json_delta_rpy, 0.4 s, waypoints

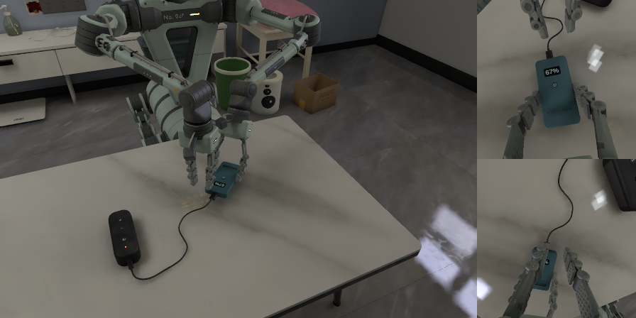R 705 -137 101, 0 -1 -100, -70 -71 0, 32. L 647 -44 48, 35 -36 -86, -71 -71 0, 67. Camera 1332 -316 688, -71 32 -62, 40 92 2

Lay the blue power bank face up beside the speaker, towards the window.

{"right": {"position": {"x": -44.7, "y": -145.1, "z": 45.8}, "rotation": {"roll": 0.1, "pitch": 0.2, "yaw": 0.0}}, "left": {"position": {"x": 57.0, "y": -80.8, "z": -0.6}, "rotation": {"roll": -0.1, "pitch": 0.0, "yaw": 12.0}, "grip": 0.50}}
